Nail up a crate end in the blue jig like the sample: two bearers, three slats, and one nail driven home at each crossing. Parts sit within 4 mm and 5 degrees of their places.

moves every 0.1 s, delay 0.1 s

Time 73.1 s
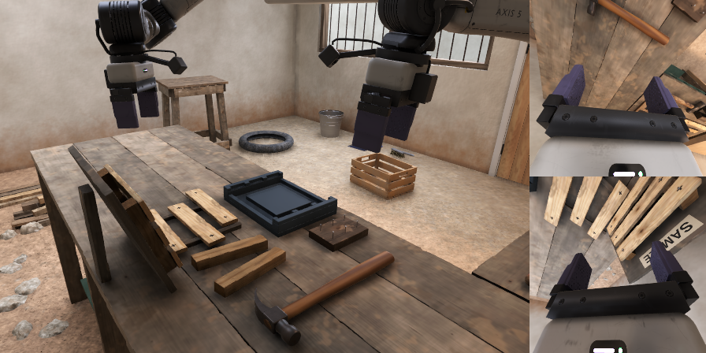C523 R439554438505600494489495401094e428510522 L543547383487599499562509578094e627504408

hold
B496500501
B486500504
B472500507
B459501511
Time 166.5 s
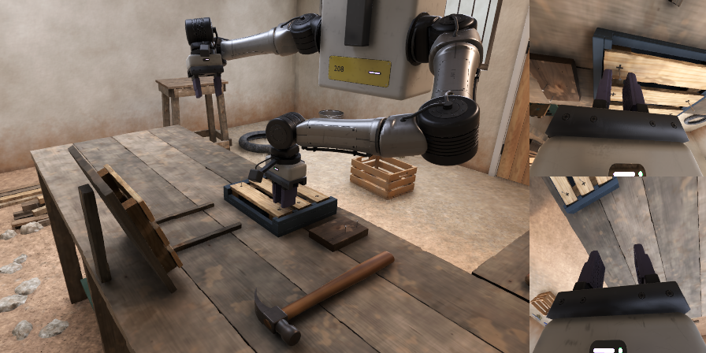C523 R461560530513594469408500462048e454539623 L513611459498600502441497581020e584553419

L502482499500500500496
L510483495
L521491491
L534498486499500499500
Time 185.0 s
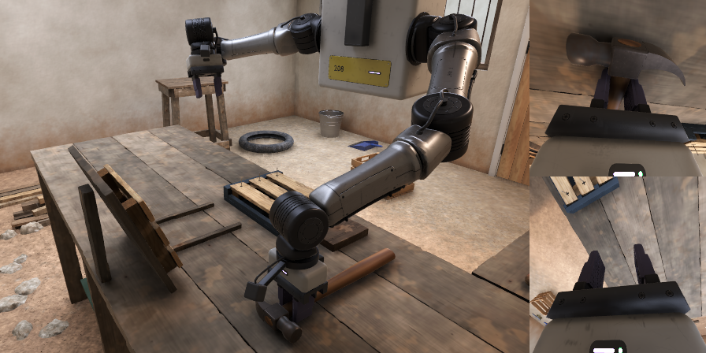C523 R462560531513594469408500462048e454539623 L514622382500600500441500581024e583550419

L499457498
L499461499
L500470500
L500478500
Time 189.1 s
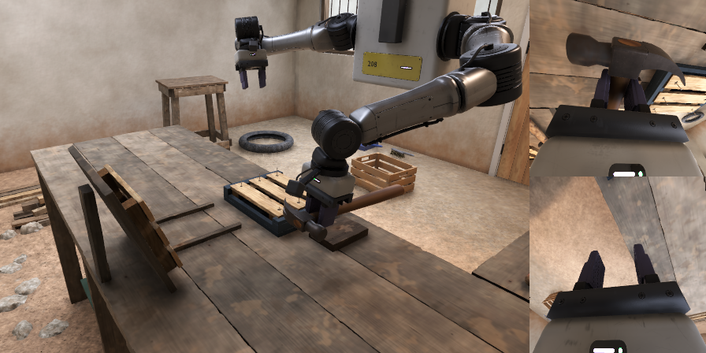C523 R494560562511594468405500468048e491538656 L526599419487599505440488579024e608532437

L471489536510492513500e499501501
L472489536511492513500
R500500500 L472488537511493513500
L473487538512494512500
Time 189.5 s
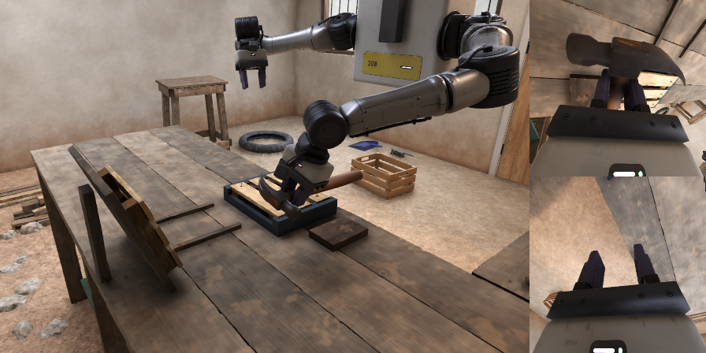C523 R494560562511594468405500468048e491538656 L512594436464592518435462566024e607534437

L475488539512494512500
L476488540512495513500
L478487540513496513500
L479487540513497513500
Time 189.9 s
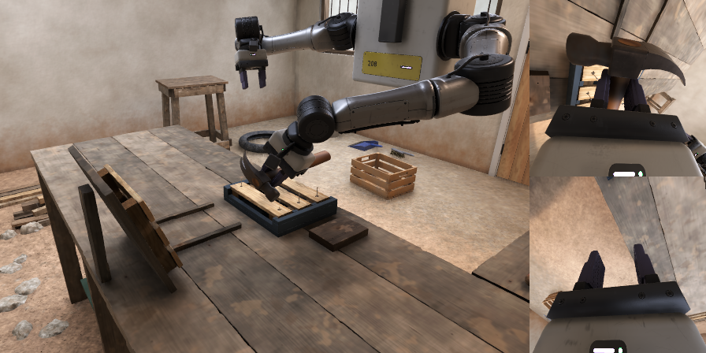C523 R494560562511594468405500468048e491538656 L501590454446579530439439551024e606538439

L480488540512498513500
L482488540512498514500
L483487540512498514500
L485487539512498514500e496514506
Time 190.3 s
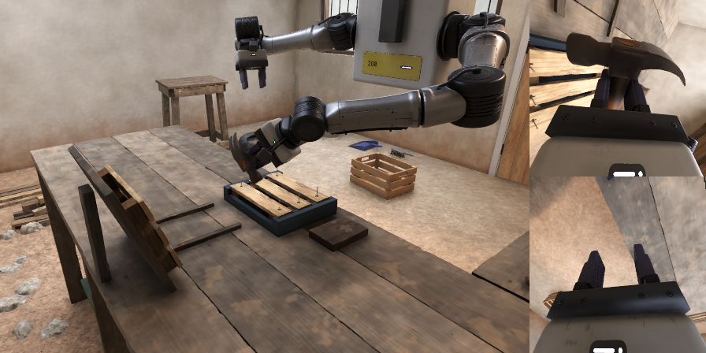C523 R494560562511594468405500468048e491538656 L494585470433563540450422537024e605543441

L487487538511499515500
L489488537510499515500
L491488535510498515500
L492489533509497515500
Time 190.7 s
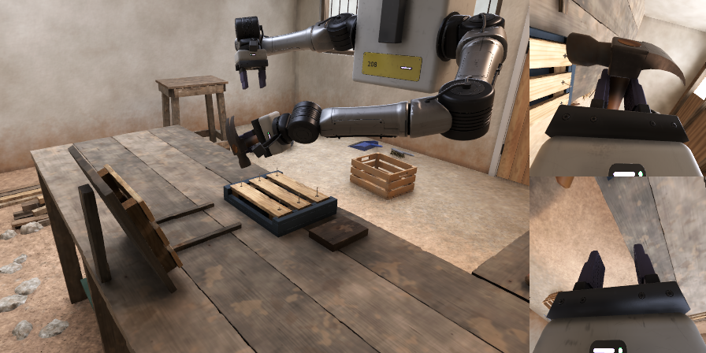C523 R494560562511594468405500468048e491538656 L488580487421539546467408522024e603551444

L494488531508496515500e487491502
L496488529508495515500e482477502
L498489525507493515500e483482504
L500490524506493515500e487499508
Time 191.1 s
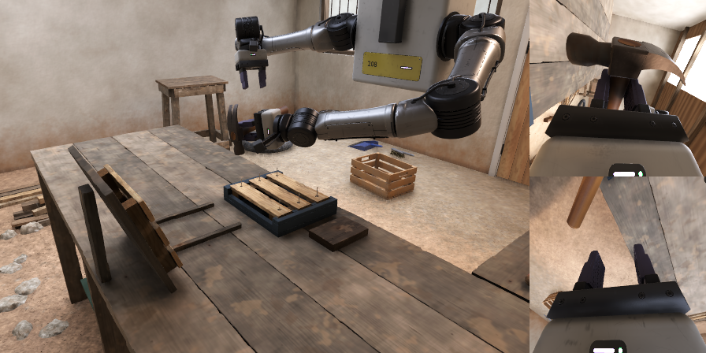C523 R494560562511594468405500468048e491538656 L485575502411511544491401506024e596547447

L502490524505491514500e490509510
L503491521505489513500e491514512
L505492517504487512500e493516512
L508492514503485510500e495518512
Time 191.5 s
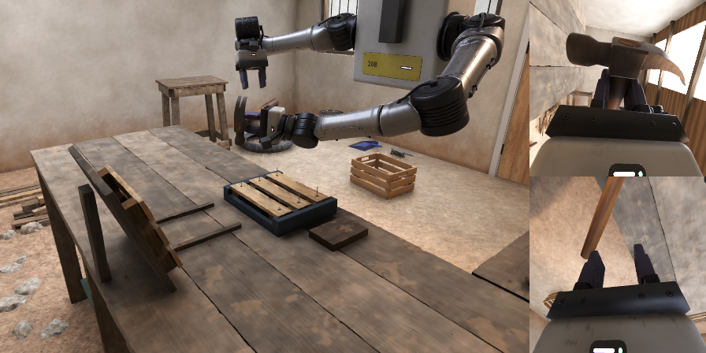C523 R494560562511594468405500468048e491538656 L486572511406492532508400499024e593550451

L510493511503484507500e496518512
L512495509502483504500e498521513
L513496507502483501500
L515497505502483498500
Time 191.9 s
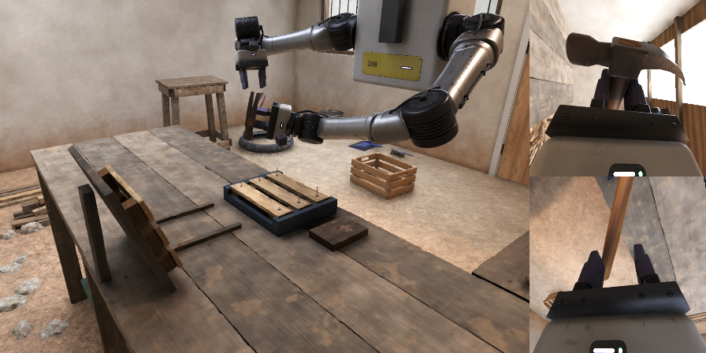C523 R494560562511594468405500468048e491538656 L491570516402481504519402499024e591561457

L517498504501484495500
L518499504501485492500
L518500504501487491500
L517500504501489491500e495504508
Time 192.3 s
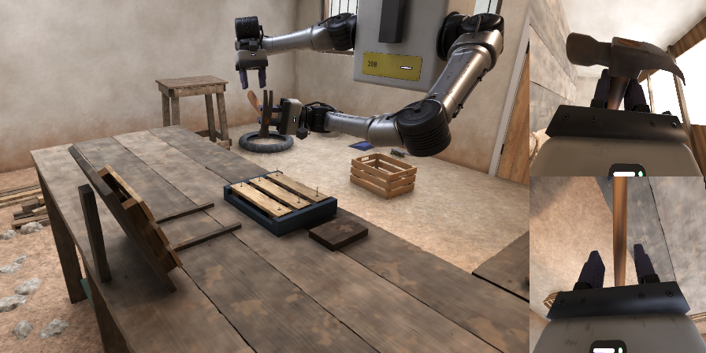C523 R494560562511594468405500468048e491538656 L499570518403491479510400501024e590566461

L513500503501492493500e495502506
L508499502500496495500
L503499501500499497500
L500498500
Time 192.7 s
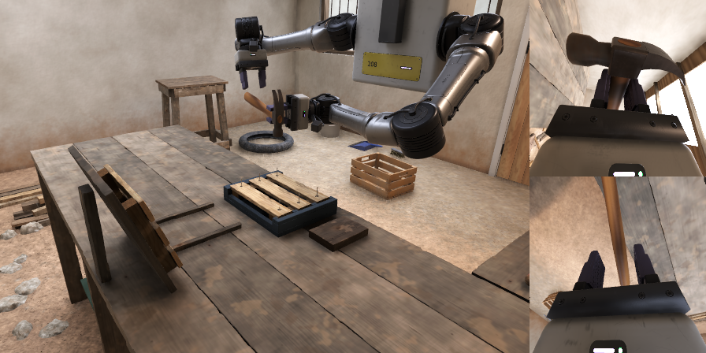C523 R494560562511594468405500468048e491538656 L505570519405501469499400501024e589566463

L499498500500500501500
hold
hold
hold
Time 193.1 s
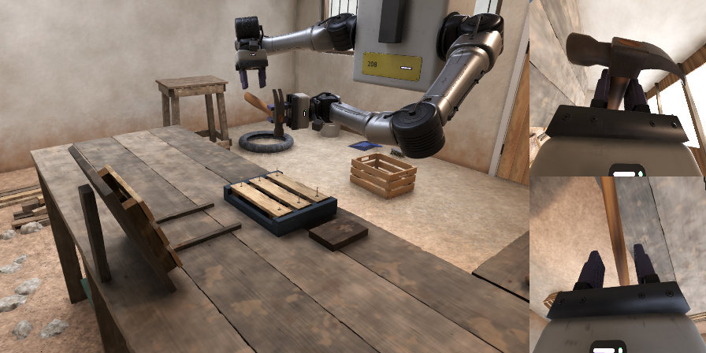C523 R494560562511594468405500468048e491538656 L505570519405501469499400500024e589566463

hold
L499499500500499500500
hold
L499498500
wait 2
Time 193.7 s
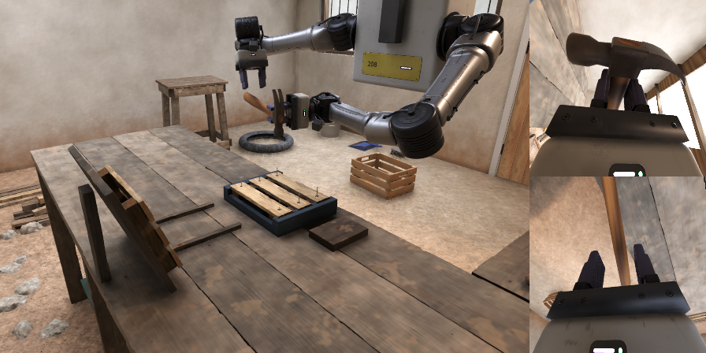C523 R494560562511594468405500468048e491538656 L504570519405501468499400500024e589566463

R500501499
R500509495
R501518491500499500500
R502523490 L500499499
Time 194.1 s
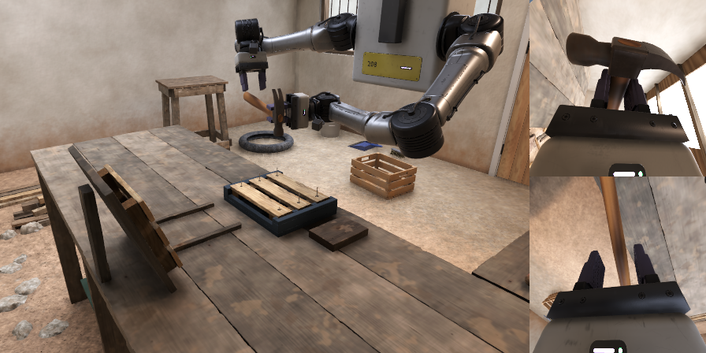C523 R494563561511594468405500468048e491539655 L504570519405501468499400500024e589566463

R502523491
R502521492
R502517494
R501510496
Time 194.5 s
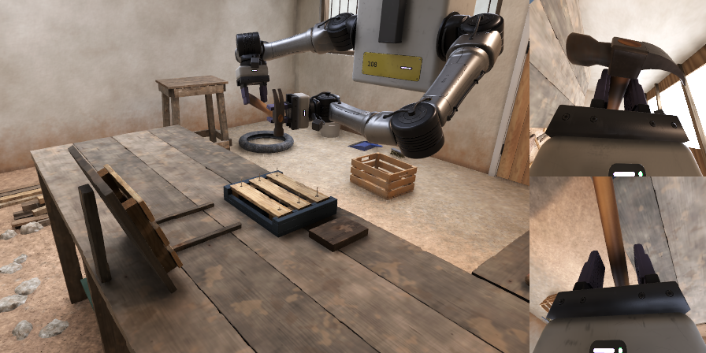C523 R495573557511594468406500467048e491545652 L504570519405501468499400500024e589566463

hold
hold
R500500500499500500460
R500500500499500500460
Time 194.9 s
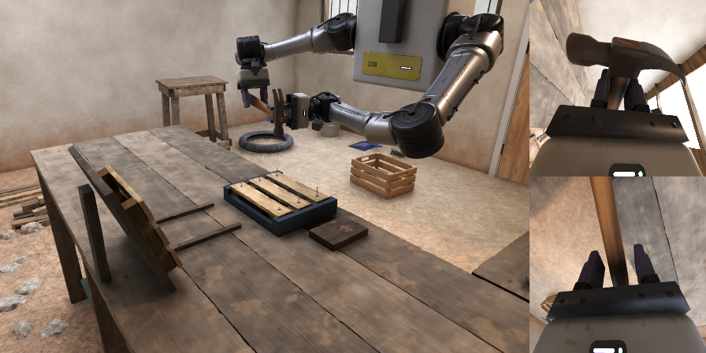C523 R495574557512594467406500467048e491546652 L504570519405501468499400500024e589566463

R500500500500500500460
hold
hold
R499500500500500500462
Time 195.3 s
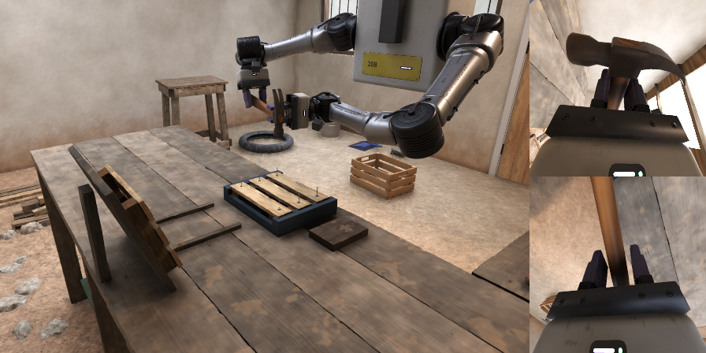C523 R495574557512594467406500467029e491546652 L504570519405501468499400500024e589566463

hold
hold
hold
L500499500501500497500
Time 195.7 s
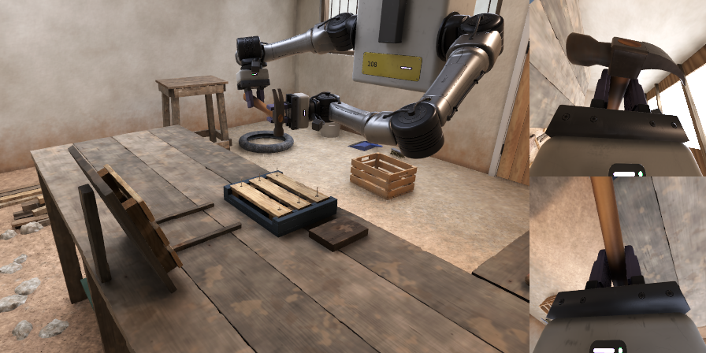C523 R495574557512594467406500467024e491546652 L504570519405501468499400500024e589566463

L500500500503500492500
L500500500504501488500
L500500500505501487500
L500500500503500492500
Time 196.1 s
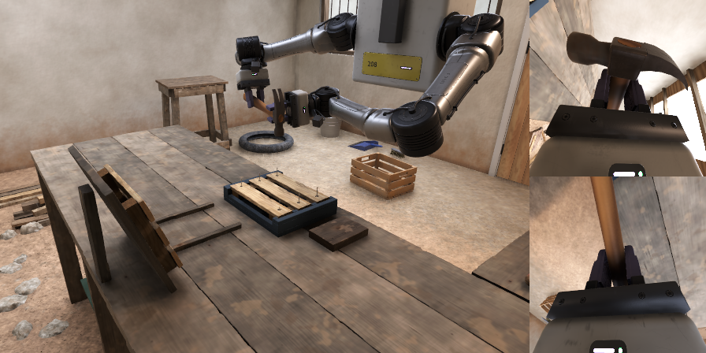C523 R495574557512594467406501467024e491546652 L504571519406516469484401495024e588565462

L500499500501500497500
hold
hold
L500499500
hold
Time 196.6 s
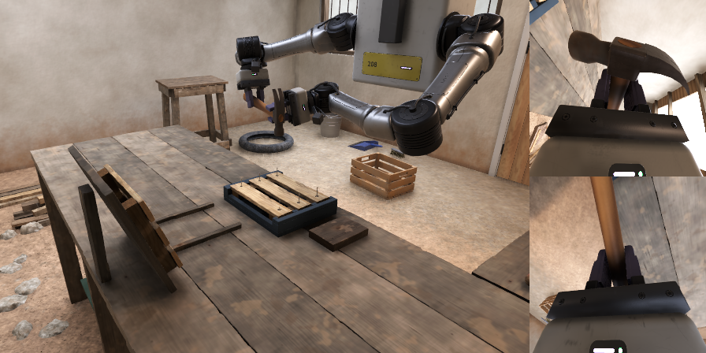C523 R495574557512594467406501467024e491546652 L504571519407519469482402495024e588565462

R499499500
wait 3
R497503500499501503500 L498502500499501502500
R495505500499502505500 L495505500499501504500
R496504501
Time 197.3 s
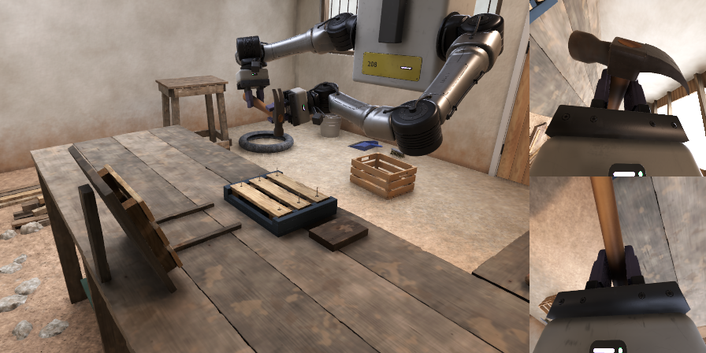C523 R495574557510594467406499467024e491546652 L504571519406518470483402495024e588565463

R498511500499501501500 L499510500e501502501
R498562499 L499561499e511524510
R499613499 L499613499e520547524
R504557501 L504557502e510525513
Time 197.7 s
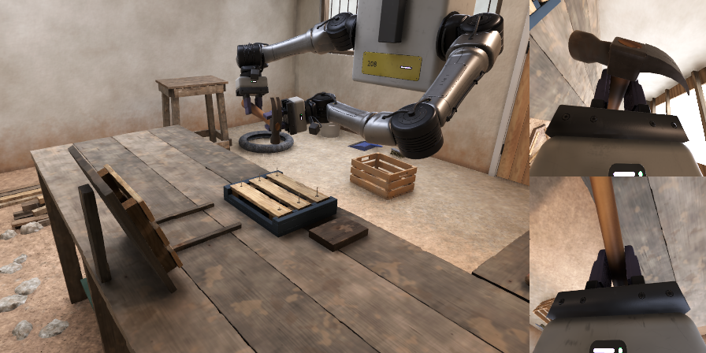C523 R492593556507594466405496468024e495555653 L502590519406515470486401495024e593576467

R503440502 L504441502e489476488
R498396499 L500404499e484461481
R497436499 L497435498e488472488
R501483500
